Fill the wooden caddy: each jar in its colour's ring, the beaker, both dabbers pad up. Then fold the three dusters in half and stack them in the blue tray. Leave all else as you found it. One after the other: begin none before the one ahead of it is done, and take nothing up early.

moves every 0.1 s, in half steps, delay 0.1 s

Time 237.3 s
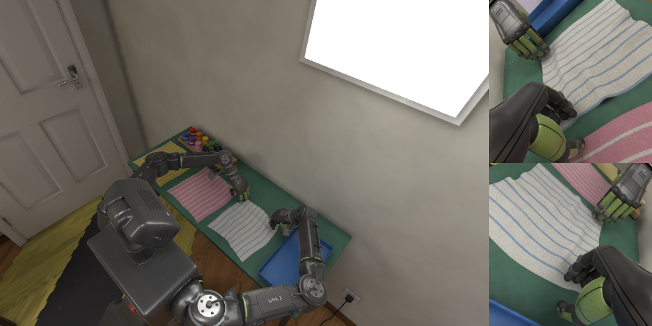C546 R547768408506600495425508566033t515523624i521567625m504573625r488572622l473573609e556712323 L500767451495600506425492566033t515477625i521431625m504426625r487428621l472427609e414713451

R504502495 L496502500
R504496495 L496494500m500506500
R503488497m500496500 L496482500m500505499
R501478498 L499466497m500501500
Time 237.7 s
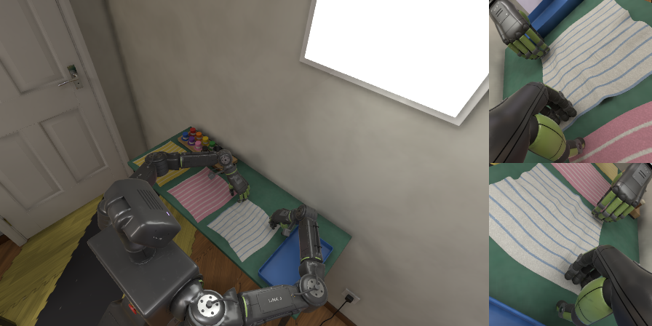C546 R548767408507600494425509566033t515523624i521570625m504570625r488572622l473573609e556712323 L500767451494600506425492566032t515477625i521428626m504431626r487428621l472427609e413712451

R496468498m500501500 L498456495m500498500
R496464498 L495456481i500501499m500497500
R495462502 L493462465498500499500
R487466510 L492476451
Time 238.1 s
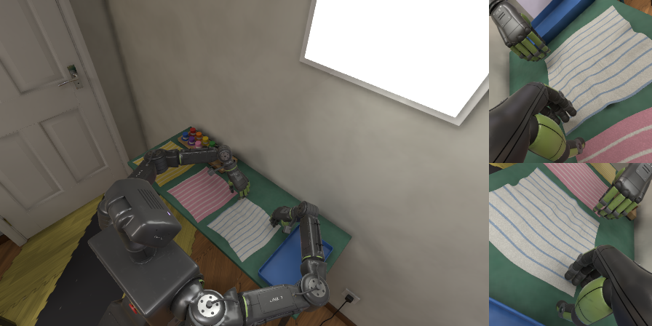C546 R548761408507600494425509566033t515523624i521570625m504570625r488572622l473573609e557709323 L499758448494600506425492566033t515477625i521429625m504430625r487428621l472427609e412709452

R479474519501500503500 L491490440498500499500
R474484526 L490496435496500498500e484500502
R470492529503500503500 L490496437
R468496530 L490496435497500497500
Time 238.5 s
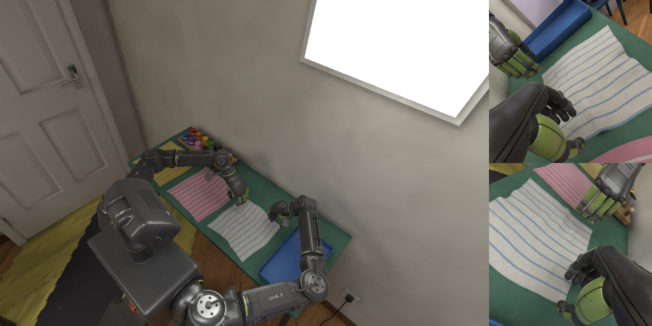C546 R543756413506600495425508566033t515523624i521570625m504570625r488572622l473573609e556708328 L498756436495600504425494566033t515477625i521429625m504429625r487428621l472427609e409709452

R468496530 L489498433
R470496529502500501500e489494530 L489496434
R470496529503500503500 L490496435496500498500
R470494529503500503500 L490496435
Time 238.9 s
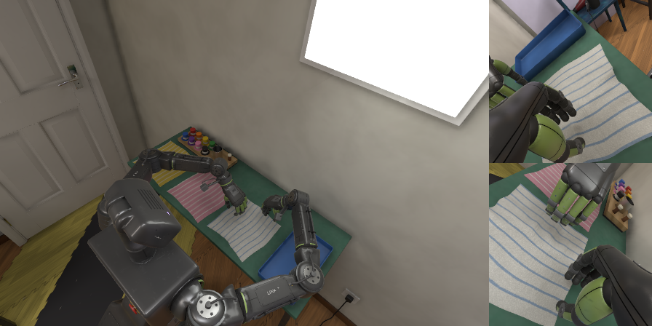C546 R537756420504600496425506566033t515523624i521570625m504570625r488572622l473573609e553708334 L496756421497600503425495566033t515477625i521429625m504429625r487428621l472427609e407710452

R469496526 L490496435497500497500
R472496525504500502500 L491496440
R475496524 L490496446498500499500
R479496519 L493496454498500499500e509498499
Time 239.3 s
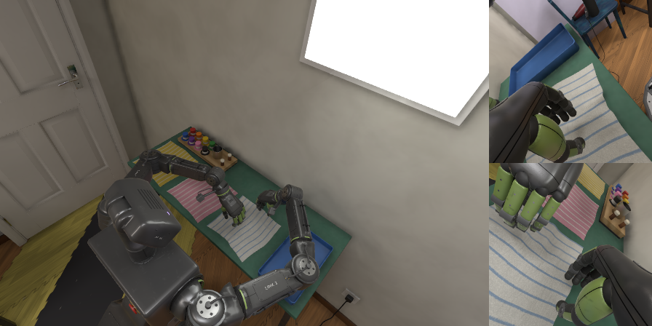C546 R531756426502600498425503566033t515523624i521570625m504570625r488572622l473573609e551708339 L494755408498600502425498566033t515477625i521429625m504429625r487428621l472427609e408711452

R482494516501500503500 L494498463e509496499
R489496511 L495496472498500499500
R491498507 L498498480
R495498502 L498498488
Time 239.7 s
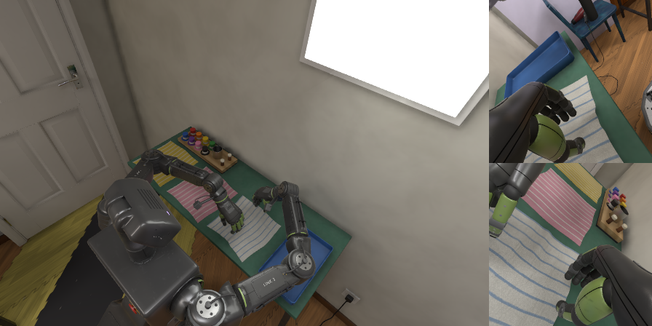C546 R527755430501600498425502566033t515523624i521570625m504570625r488572622l473573609e549708342 L493755401499600500425499566033t515477625i521429625m504429625r487428621l472427609e410711452

hold
R499498497
hold
L499500497
R498506499502500501500 L501506498
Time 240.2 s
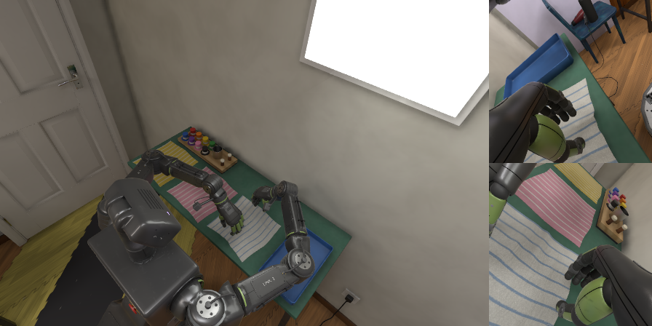C546 R527755430501600498425502566033t515523624i521570625m504570625r488572622l473573609e549708342 L493755400499600500425499566033t515477625i521429625m504429625r487428621l472427609e410711452

R496514500 L503514499499502497500
R493522501502500501500 L507522499
R492524503 L507526499499500497500
R495524502502502501500 L505526498
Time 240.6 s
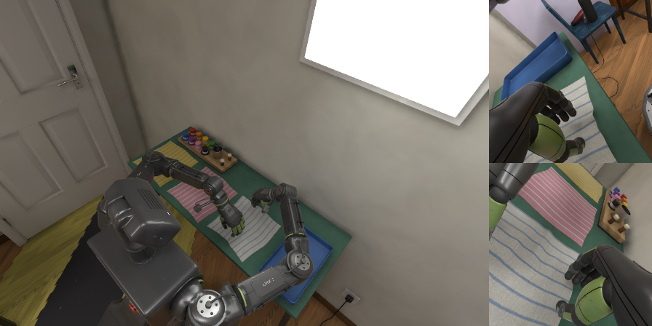C546 R526760430500600499425501566033t515523624i521570625m504570625r488572622l473573609e548711342 L494760400500600499425501566033t515477625i521429625m504429625r487428621l472427609e410714451

R496524500 L503524499501500498500
R498520499502500501500 L503520499
R499516497 L501516498
R499512497 L499514497
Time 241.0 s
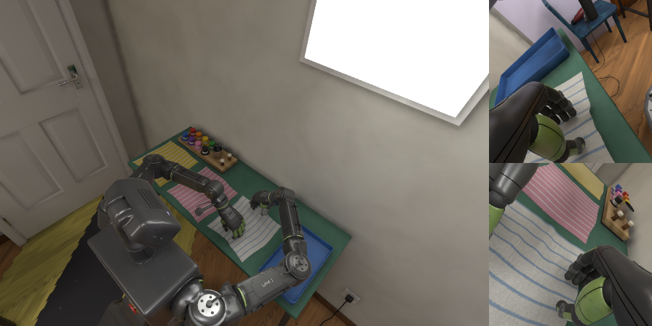C546 R525765431500600500425500567033t515523624i521570625m504570625r488572622l473573609e547714342 L495765400501600499425501566033t515477625i521429625m504429625r487428621l472427609e410716450

R499510497 L499510497
R498504499 L498504499
hold
hold
